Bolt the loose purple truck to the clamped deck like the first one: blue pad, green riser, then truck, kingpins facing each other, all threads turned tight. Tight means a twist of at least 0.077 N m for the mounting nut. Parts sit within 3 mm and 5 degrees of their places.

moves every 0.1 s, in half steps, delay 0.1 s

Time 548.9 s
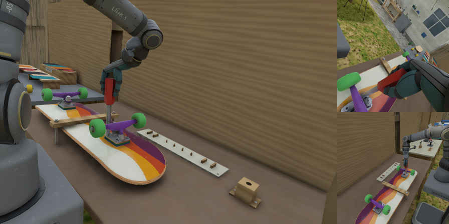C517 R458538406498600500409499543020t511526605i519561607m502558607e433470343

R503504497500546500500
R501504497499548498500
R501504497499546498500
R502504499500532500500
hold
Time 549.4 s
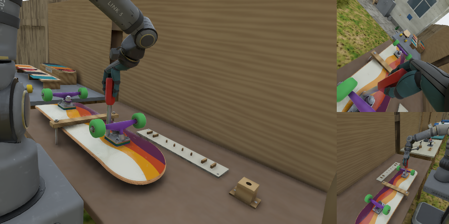C517 R458538406499600500428499570020t510527605i519561607m502558607e439467328

hold
hold
R502504499
hold
R502504499499510498500
R501504497499524498500e520504461
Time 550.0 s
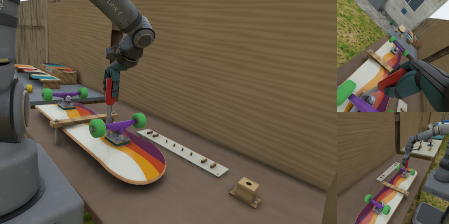C517 R458538405498600500433499574020t510527605i519561607m502558607e441468324

R501504497498538501500
R501504497500544500500
R501504497500546500500
R501504497500548500500
R501502497500540500500
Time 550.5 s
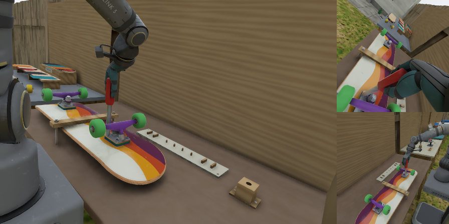C517 R458538405498600500453499588020t510526605i519561607m502558607e444468315

R502502499
hold
hold
hold
R501500502t501502499i499495499m500497499
R499500503t500501500i500498500m500499500
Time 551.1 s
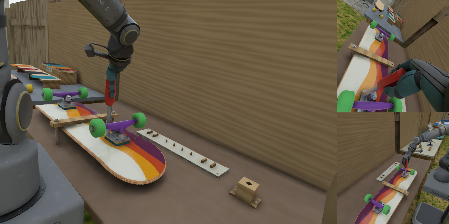C517 R458538405499600500469499595020t511526605i519561607m502558607e443469311

R497500503t500501500i500501500m500501500
R494500502500494500500t500500499i500502500m500502500
R496500501500474500500t500499500i500502500m500503500
R498498501500454500500t500498500i500503500m500503500
R503498501500456500500t500493500i500504499m500505499
